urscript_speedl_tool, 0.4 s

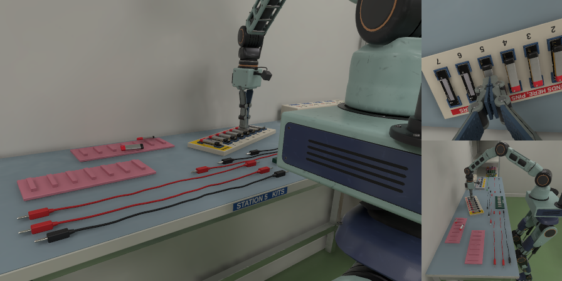R 124 235 1077, -1 100 -1, -57 -1 -82, 0. Base. Camera 284, 1 27 96, 100 -4 0

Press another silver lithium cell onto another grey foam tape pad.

speedl(in_tool([-0.046, 0.121, -0.054, 0.01, -0.01, 0.14]), a=5)
rq_move(181)
set_base([0.000, 0.000, 0.000])
